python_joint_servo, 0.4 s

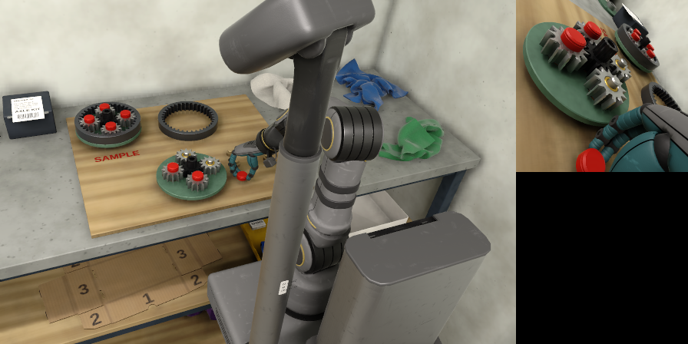R joints -5 -8 -16 135 47 36 -85, 395 22 30, 0 0 -100, 78 62 0, 21, tips 13 23 104, 20 57 105, 5 57 105. Torso joints 447. Base. Camera -464 419 814, 69 -35 -63, -38 -92 10
arm.servo_j([-0.086, -0.138, -0.280, 2.365, 0.812, 0.627, -1.477])
arm.gripper.move(0.021)
arm.move_thumb(0.013, 0.023, 0.104)
arm.move_index(0.020, 0.057, 0.105)
arm.move_middle(0.005, 0.057, 0.105)
torso.move(0.447)
base.move(0.000, 0.000, 0.000)

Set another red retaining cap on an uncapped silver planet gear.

arm.servo_j([-0.080, -0.222, -0.164, 2.220, 0.601, 0.741, -1.129])
arm.gripper.move(0.006)
arm.move_thumb(0.014, 0.037, 0.100)
arm.move_index(0.019, 0.050, 0.103)
arm.move_middle(0.005, 0.051, 0.103)
